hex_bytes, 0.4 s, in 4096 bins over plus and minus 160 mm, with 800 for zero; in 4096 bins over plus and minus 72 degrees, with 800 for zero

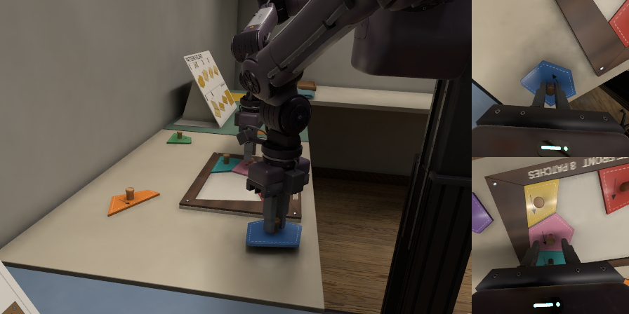R 55 330 963, 0 100 0, -24 0 -97, 44. L 87 338 601, 0 100 0, 77 0 63, 17. Base. Camera 384, 2 33 94, 100 -5 0

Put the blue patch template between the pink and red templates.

5CB66E7537F1832A67992A4A93D6897FF8077ECFFF800800800
